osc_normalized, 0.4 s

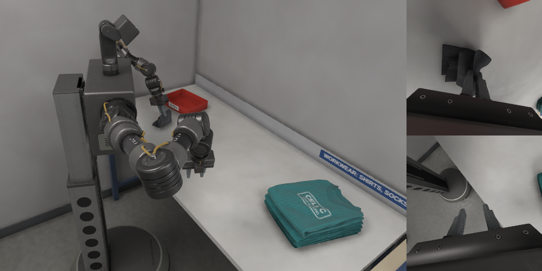R 329 -340 272, 1 34 -94, 100 -5 0, 39. L 319 494 68, 28 -25 -93, 69 -62 38, 7. Base. Camera 99 -1268 1046, 22 82 -53, 97 -23 6

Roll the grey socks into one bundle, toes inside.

[0.000, 0.000, 0.000, 0.000, 0.000, 0.000, 0.29, -0.136, 0.112, -0.040, -0.209, -0.264, 0.151, 0.92, 0.000, 0.000, 0.000]
